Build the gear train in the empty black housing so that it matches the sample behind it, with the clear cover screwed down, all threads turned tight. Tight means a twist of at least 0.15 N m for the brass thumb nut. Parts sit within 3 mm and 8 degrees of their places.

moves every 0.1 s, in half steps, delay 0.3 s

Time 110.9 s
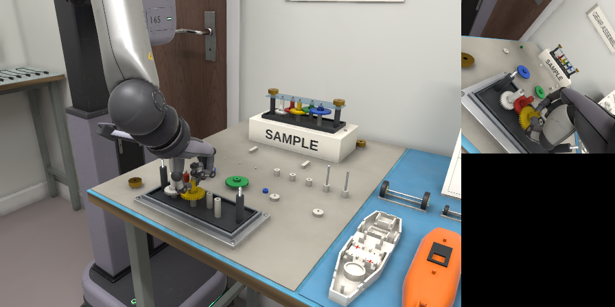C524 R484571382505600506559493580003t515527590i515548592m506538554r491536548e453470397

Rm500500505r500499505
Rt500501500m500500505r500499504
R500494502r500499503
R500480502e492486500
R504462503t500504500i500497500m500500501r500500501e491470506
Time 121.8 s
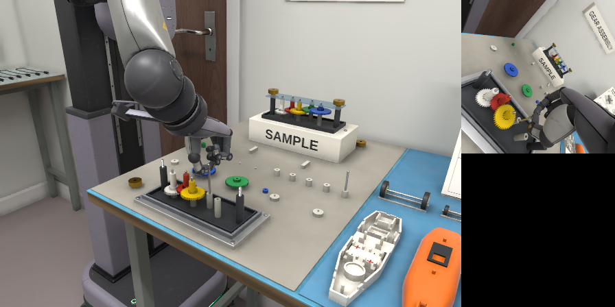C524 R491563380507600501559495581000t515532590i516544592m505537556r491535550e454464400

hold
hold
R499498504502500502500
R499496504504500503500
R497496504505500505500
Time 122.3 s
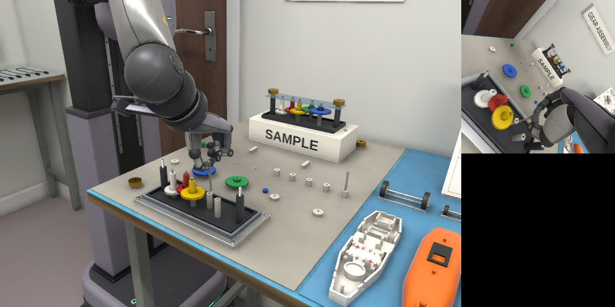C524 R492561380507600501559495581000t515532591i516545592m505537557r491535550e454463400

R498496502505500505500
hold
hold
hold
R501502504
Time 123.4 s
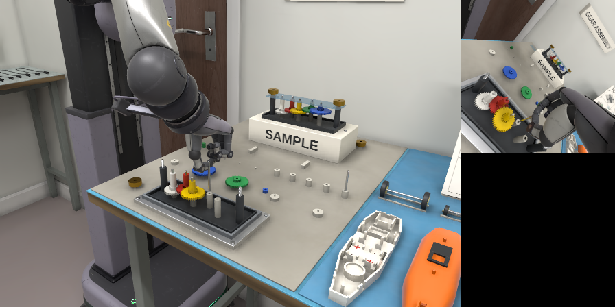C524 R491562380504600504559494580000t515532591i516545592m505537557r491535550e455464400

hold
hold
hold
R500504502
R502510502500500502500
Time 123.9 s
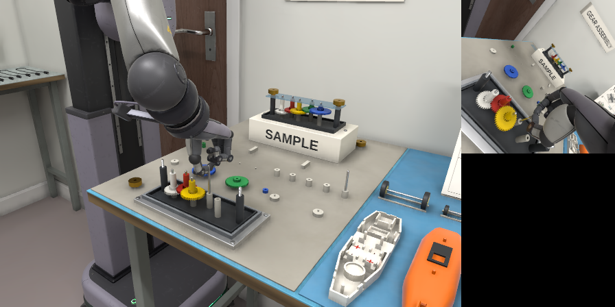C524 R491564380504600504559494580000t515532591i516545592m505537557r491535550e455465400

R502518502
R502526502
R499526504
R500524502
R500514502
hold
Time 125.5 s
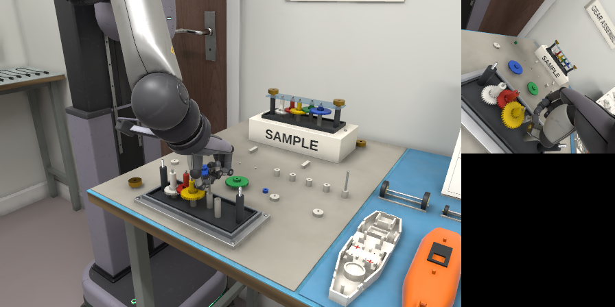C524 R491570380503600504559495580000t515531591i516546592m505537557r491535550e457470399

Rm500500504
Rm500500503r500500503
R500496502e491498496
R500482502
R501464506t499496500i499504500m500500501
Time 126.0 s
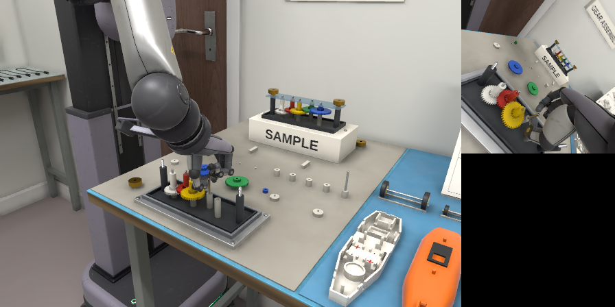C524 R491570380503600504559495580005t515526591i515552592m505537560r491534554e457470399

R510446524498494500500t498488500i498512500
R521442549498486502500t498483501i498517500
R534474576495476503500
R543518594495472503500
R546552599495470503500e553518531
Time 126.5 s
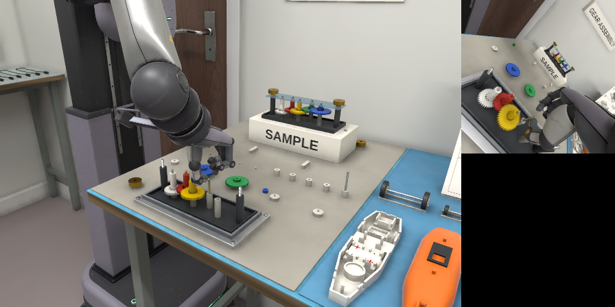C524 R492565381504600504559495581011t514523591i514557592m505537562r491534555e455466400

R543564594495472503500e552532526
R533558572495478503500t500499500e541536518
R519550547498486502500e530534512
R510532524e516526503
hold
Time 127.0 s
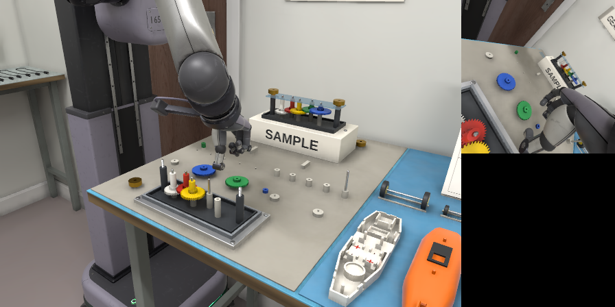C524 R500568398501600501543499590031t513509592i513570592m505537562r491534555e465464407

hold
hold
hold
R500512502
R500526500
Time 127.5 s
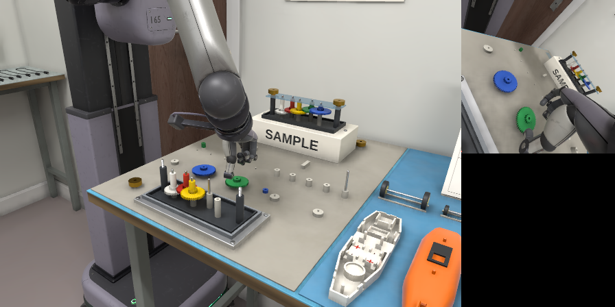C524 R503575404500600500537500593032t513508592i513570592m505537562r491534555e468469408

R500538500
R502538502
R502526502
R499514504
R500504502498498500500
Rt500503499i500496500
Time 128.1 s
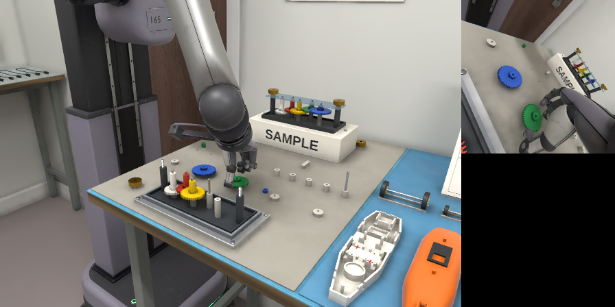C524 R503580404500600500537500593032t513508592i513570592m505537562r491534555e469474408

Rt500505499i500495500
R500498502500500500500
Rt501505499i501495499
Rt501505500i501495500
Rt500500499i500499500
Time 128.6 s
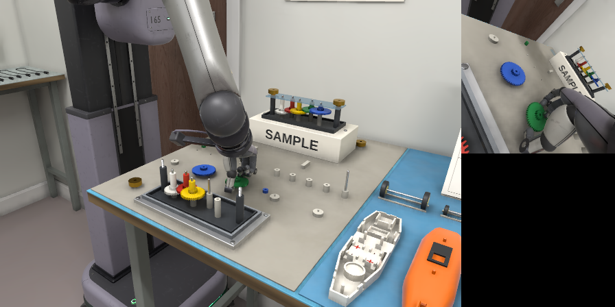C524 R503582404500600500536500593029t513511591i513567592m505537562r491534555e470475408

Rt500502500i500497499m500500499
Rt500504499i501494498m500500497r500500497
R500496502t500506499i501493498
R500490502t500506499i501494498m500500497
R500480502t501507498i501493498m500500497r500500498
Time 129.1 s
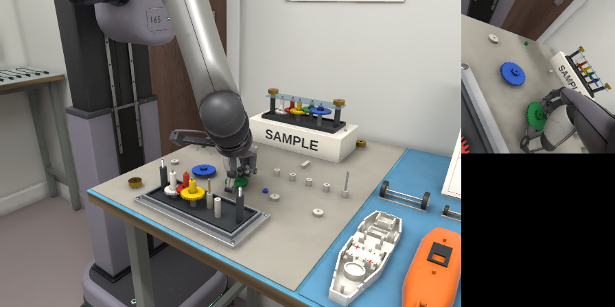C524 R503582404500600500536500593025t513513590i513565592m505537562r491534555e470475408

R500470502t501507499r500500498
R500466502m500500497r500500498
R500474502
Rt500506499m500500497r500501498
hold
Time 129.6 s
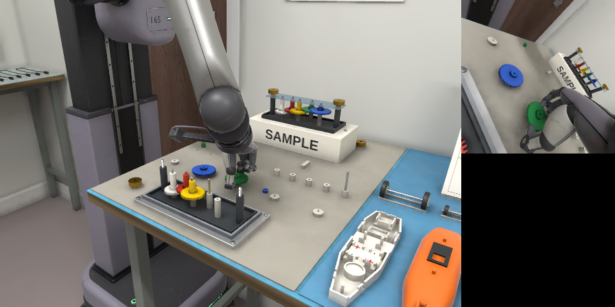C524 R503580404500600500536500593023t514514590i514564591m505537558r491534551e469473408

hold
R500482502m500501498r500501498
R496466497
R488442479500502500500e480458498
R478428457500504500500e469454492
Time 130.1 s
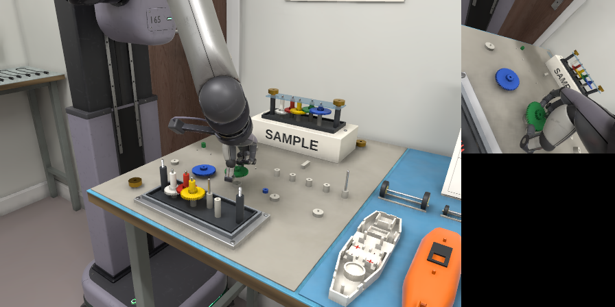C524 R503577404500600500536500593023t514514591i514564591m505537554r491535549e469471409

R465432430500508500500e461464482
R454448410500510500500e458482475
R450470403500512502500e467504473
R453490407500510502500e482522478
R466510434e495534483
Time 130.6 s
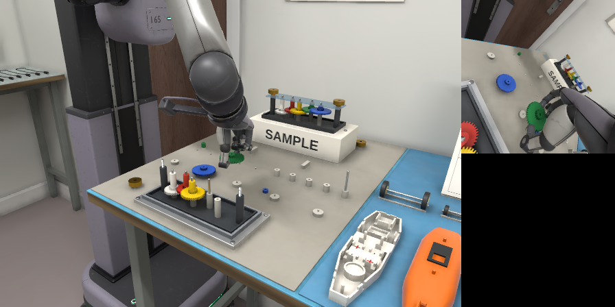C524 R500566398500600500538500592024t514514591i514564591m505538553r491536547e465463408

R481524464498504500500
R492524486
hold
hold
hold
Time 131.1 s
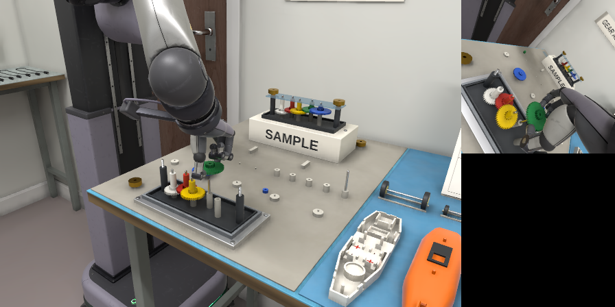C524 R491565381500600500544500590024t514514591i514564591m505538553r491536547e461467403

hold
R502502502
R502504502
R502506502
R500506502
R499506504
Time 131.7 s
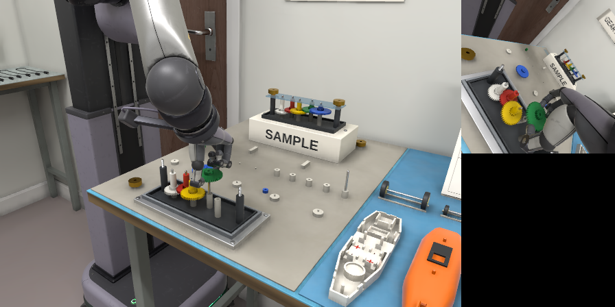C524 R491567380500600499545501590024t514514591i514564591m505538553r491536547e461469403

R499504504
R500502502
R500500502
hold
hold
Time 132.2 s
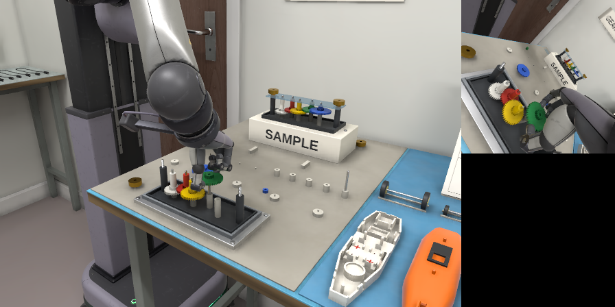C524 R491568380500600499544501590024t514514591i514564591m505538553r491536547e461470402

R500504502
R500510502
R500520502
R500526502
R500528502
R500524502
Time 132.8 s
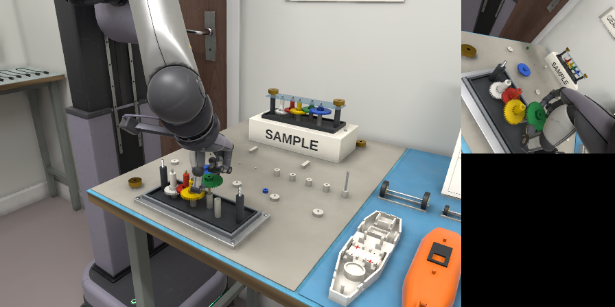C524 R491570380500600499544501590024t514514591i514564591m505538553r491536547e461471402

hold
hold
hold
hold
Rt500503499i501497499
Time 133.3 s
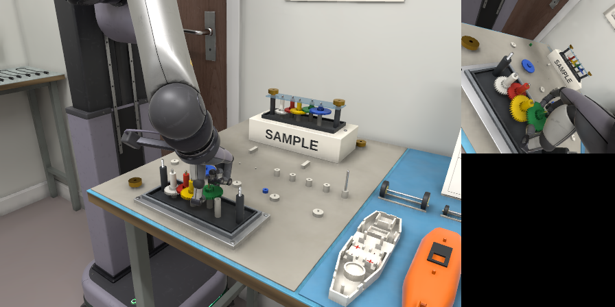C524 R491575380500600499544501590024t514514591i514564591m505538553r491536547e462475402

Rt501500500i500499500
Rt500498500i500501500
Rt499497500i499502500
Rt499496501i499503500
Rt499495502i499505501m500499502r500499502
Rt500497501m500499506r500499504
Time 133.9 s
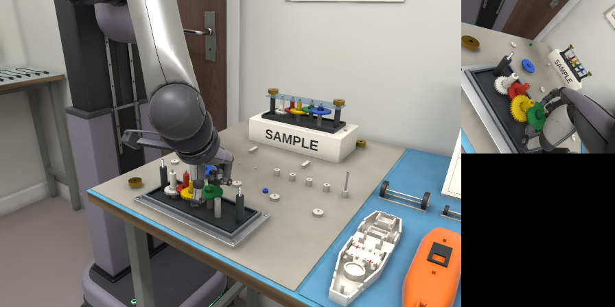C524 R491575380500600499545501590026t514513591i514565591m505538553r491536547e462475402

Rt500498500m500498506r500498505
R500490502m500499506r500499505
R500474502m500500504r500499504
R499450514500498500500t500508499i501492499m500501504r500500503
R497424534500494500500t501512499i502488499r500500502
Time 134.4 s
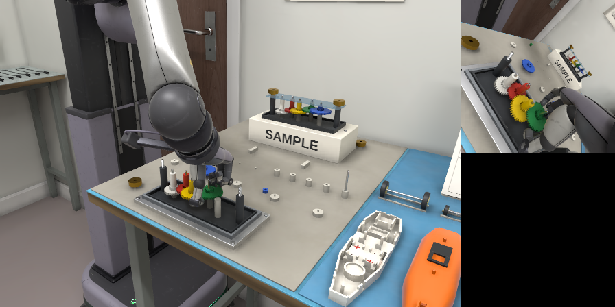C524 R491575380500600499545501590032t513508592i512570592m505536558r491534551e462475402

R494426564500490500500e494412529
R489452596500484500500t501509499e499420535
R487486620500480500500t500504500i500499500e505440536
R485506631500478500500t499497499i500498499m500500499r500500499e514456535
R484516635502476502500t499495500i500497500m499500500r500500501e516468534
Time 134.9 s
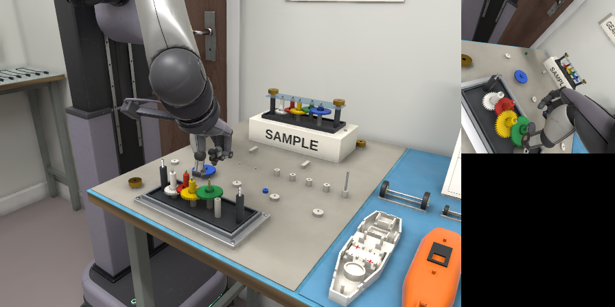C524 R491563386500600499541501591017t514518591i514559592m505537563r491534555e462465405

R484518635502476502500t500501500r500500501
R484520635502476500500t501503500r500500501
R486520636500478500500t501504500
R483520637500478500500t500500499i500498499m501500500r500500499
R484520635500478500500t500502499i500496499m501500499r500500498
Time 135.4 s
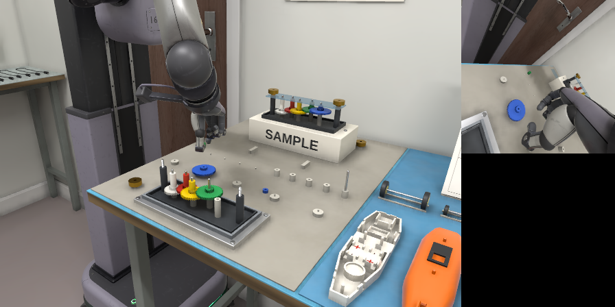C524 R488565413500600499526500597014t513519591i514556591m505537562r491534556e464455412

R485520631500478500500t500499500i500499500m501500500r500500499e525510519
R486520626502478500500t500503499i500498499m500500499e526516515
R488522606502482500500t501501501i500502501m500500501r500500501e523522509
R491528576502486500500
R496526544t500500501
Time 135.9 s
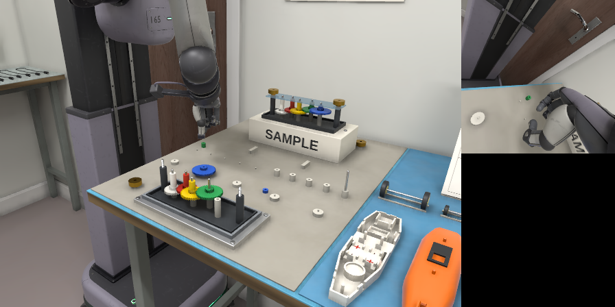C524 R484570441500600499510501599011t514522590i515554591m506536562r491534555e469454418

R498518520
hold
hold
hold
R500506502
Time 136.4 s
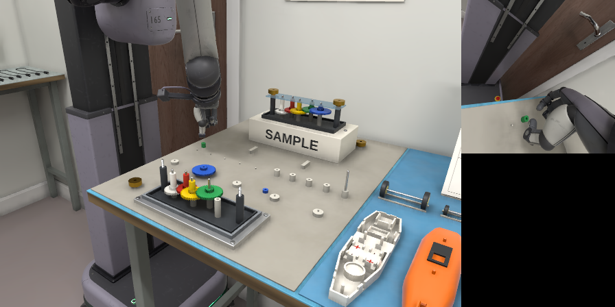C524 R483575454500600500502500600010t514523591i515556592m506536563r491534555e473459419

R500516500
R502530500
R502538500498500500500
R502536502
R502530502
R500518502
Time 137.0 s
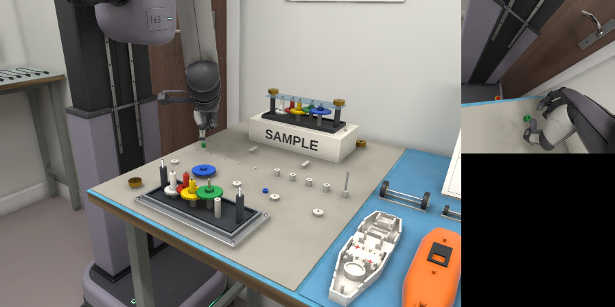C524 R483577454500600500502500600010t514523591i515556592m506536563r491534555e474462418

hold
hold
Rt500504500i500496500
R500500500t500505500i500495500
hold
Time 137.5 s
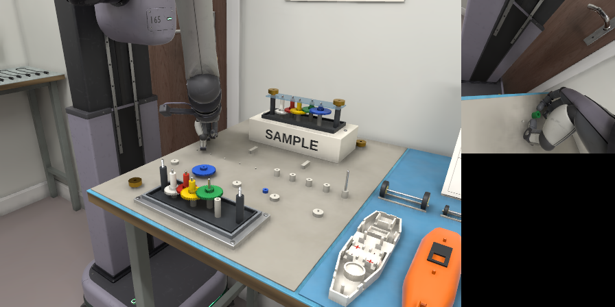C524 R483583454500600500502500600010t514523591i515556592m506536563r491534555e475467417

Ri500495500
Ri500495500
Rt500501499
Rt500498499i500499500
Rt501501498i501498498m500500498r500500499
Rt501502498m500500497r500500497
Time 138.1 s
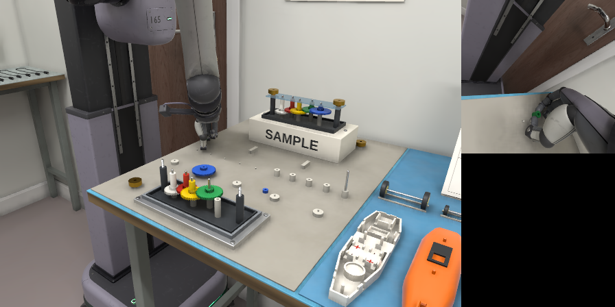C524 R483583453500600500502500600002t514528591i515549592m506536563r491534555e475467417

R500494502t501504499i501496499
R500486502m500500497
R500478502m500500497r500500498
R500476502t500504499i500496498r500500498
R500482502m500500497r500500498
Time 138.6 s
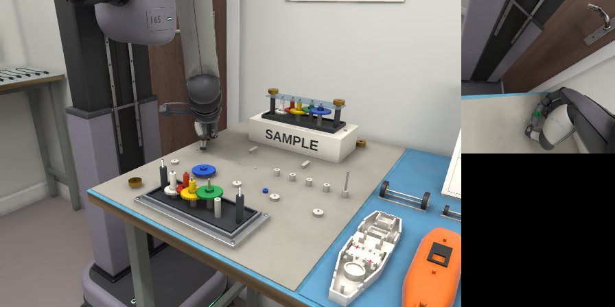C524 R483583453500600500502500600001t515528589i516547591m506537560r491534553e475467417

Rt500505499r500500498
hold
Rm500501498r500501498
hold
hold
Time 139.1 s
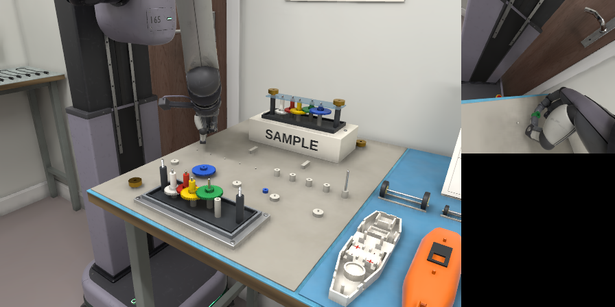C524 R483579454500600500502500600001t515528590i516547592m506537556r491534550e475464418

R503494484500504500500
R505490462500510498500
R508482428500518498500e468482473
R511476400502524498500e461478470
R513470380502528498500e459476470
R513468370502532498500e461480472
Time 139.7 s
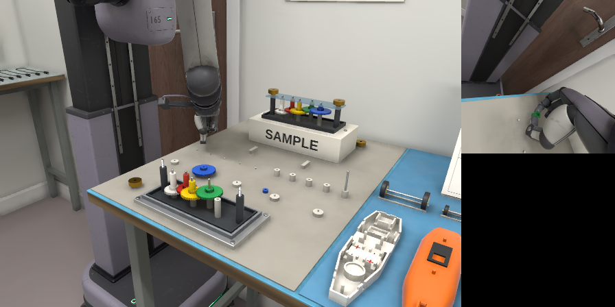C524 R484579451500600500504500600001t514528591i515547592m506538554r491535549e474463417

R514468366500532498500e462484474
R514468366500532498500e466492475
R514468366500532498500e468498475
R514468366502532500500e472506474
R514468366502532500500
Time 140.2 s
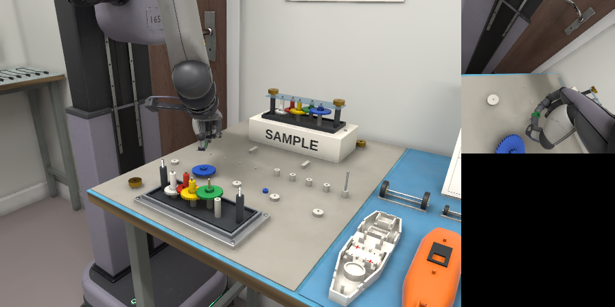C524 R486573427502600501524498597001t514528591i515547592m506538554r491535549e466458411

R516468367502532498500
R515468372500532498500
R512472384500530498500
R509488412500522500500
R505506442500514500500
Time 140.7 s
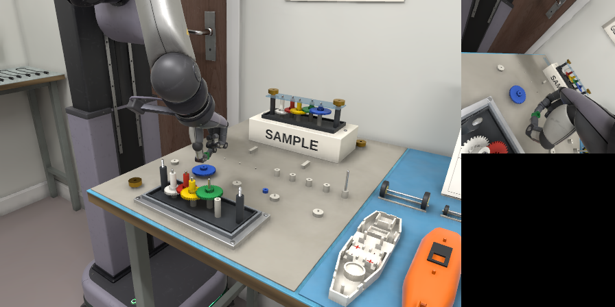C524 R490567398503600502546497589001t514528591i515547592m506538554r491535549e460460406

R504512470
hold
hold
hold
hold
